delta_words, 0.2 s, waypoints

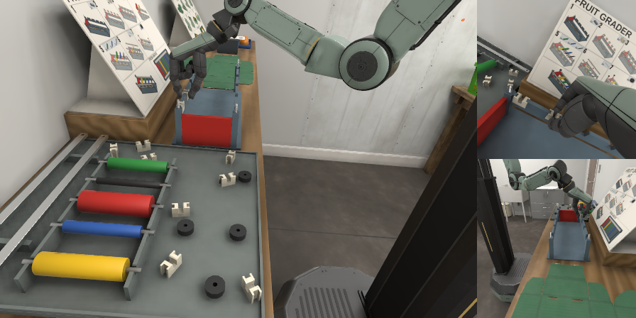R -122 306 776, -6 99 -13, -100 -5 7, 2, tips 20 41 148, 22 70 150, 9 54 77, -13 51 69. Base. Camera 1268, 4 55 83, 100 -8 0

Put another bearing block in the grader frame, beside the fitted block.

R down 2 tipaway 0 close 1t500499500i500501500m500499502r500500500 B500500500
